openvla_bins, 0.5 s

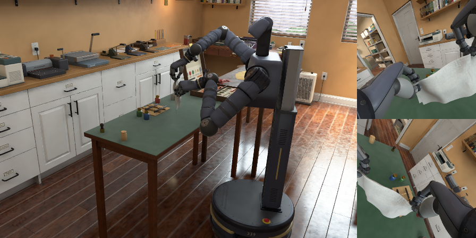R -20 -251 2012, -13 87 47, -98 -4 -21, 0, tips 13 38 124, 23 47 125, 7 48 126, -10 42 56, -22 42 51. L 3 -144 1874, -47 63 62, 88 35 31, 0, tips 16 -42 123, 22 -56 125, 8 -53 124, -10 -43 56, -22 -42 51. Base. Camera 1510, 3 -93 -37

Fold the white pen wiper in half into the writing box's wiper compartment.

110 142 133 98 97 131 0 128 128 128 128 128 128 128 128 128 128 128 128 128 128 128 119 121 122 100 135 101 1 128 128 128 128 128 128 128 128 128 128 128 128 128 128 128 128 128 128
